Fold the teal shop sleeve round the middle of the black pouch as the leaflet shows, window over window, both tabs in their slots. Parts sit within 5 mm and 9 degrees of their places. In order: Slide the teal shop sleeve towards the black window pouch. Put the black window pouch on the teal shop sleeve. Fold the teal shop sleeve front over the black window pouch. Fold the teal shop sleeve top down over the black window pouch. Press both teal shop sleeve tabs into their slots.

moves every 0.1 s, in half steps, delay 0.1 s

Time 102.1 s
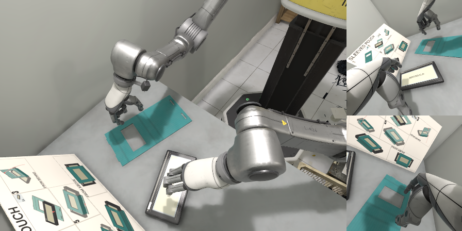C558 R445653345519598508414521453042t512511634i516590635m506547580r489543571e505635422 L501647287502600500600498498104t507520629i525373624m507371623r489372622e609622303

R403458481509522489500t500502500i500496500 L394556541498548504500i500500502m500503503r500501501
R422466487507518493500t501514499i501486499m500500498r500501498 L433556528498532504500t499498500i500503501m500502500
R446476490503512496500t500501500i500501500m501500500r500501500 L471550513498514504500t499481506i500512504m500506501
R475484495t500499500i500504500m500500501 L498532504500504504500t500499500i500501501m500500501
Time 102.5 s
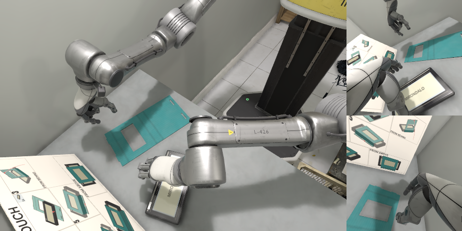C558 R428647342529595511411531466034t513515634i516584635m506547580r489543571e494615408 L483658294502600500596498471104t507524627i525374626m507374627r489373623e589610310

Rm500500501r500499501 Lt499495502i500502502m500501501
R504498502500502504500 L504498502t499509496i500494498m500497500
Lt499506497
hold
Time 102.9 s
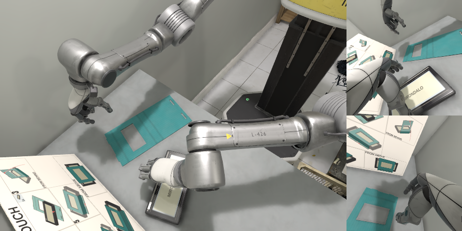C558 R425645341529595510410531469037t513514634i516588635m507547580r489543571e492611406 L482662294500600500595500469104t508519628i525377628m507375627r489373623e588611312

hold
hold
R506496499 L506496501
R508496499 L508494501
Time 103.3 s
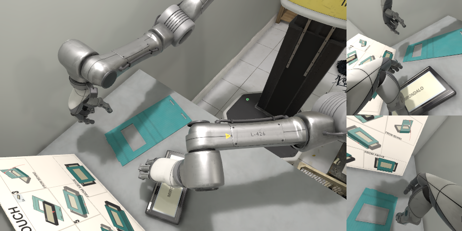C558 R424645341529595510410531469037t513514634i516588635m507547580r489543571e492611406 L482662294500600500595500469104t507523626i525374627m507374627r489373623e588611312

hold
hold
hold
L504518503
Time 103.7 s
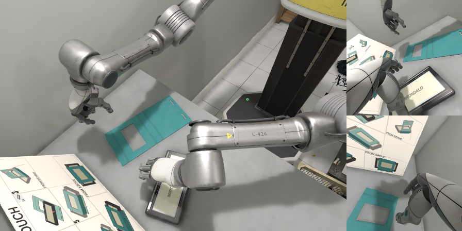C558 R425645341529595510410531469037t513514634i516588635m507547580r489543571e493612406 L482662294500600500595500469104t507523626i525374627m507374627r489373623e589611311

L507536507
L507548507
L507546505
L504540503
